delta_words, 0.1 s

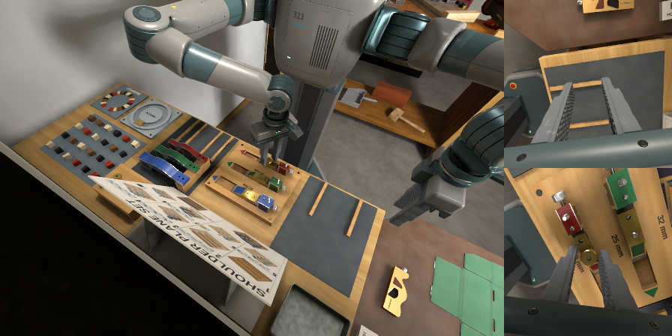R 77 596 464, 0 100 0, -90 0 -43, 31. L 363 480 223, 0 100 0, -53 0 -85, 40. Base. Camera 649, 3 81 58, 100 -3 0

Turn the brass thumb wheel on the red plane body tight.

R right 0 ccw 18 L right 0 tipaway 0 B500500500
